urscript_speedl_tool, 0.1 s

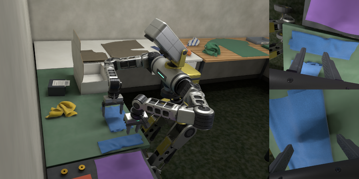R -43 846 1143, 2 100 -5, -93 0 -37, 102. L 77 781 915, -7 98 16, -93 0 -38, 39. Base. Camera 895, 6 50 86, 99 -11 0

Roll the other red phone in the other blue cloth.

speedl(in_tool([-0.002, 0.001, 0.054, 0.00, 0.00, 0.00]), a=5) # right
rq_move(20) # right
speedl(in_tool([0.000, 0.000, 0.000, 0.00, 0.00, 0.00]), a=5) # left
rq_move(166) # left
set_base([0.000, 0.000, 0.00])
